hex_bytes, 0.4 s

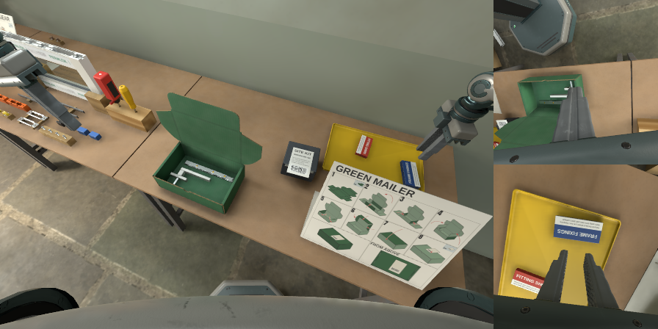R 584 599 449, 0 100 0, -24 0 -97, 26. L -421 400 385, 28 95 -12, -87 31 37, 0. Base. Head 0 56. Camera 738, 0 83 56, 100 0 0

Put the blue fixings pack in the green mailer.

8CE7FEA5680C7F27FD39E800800800800800800FFF800800800800800
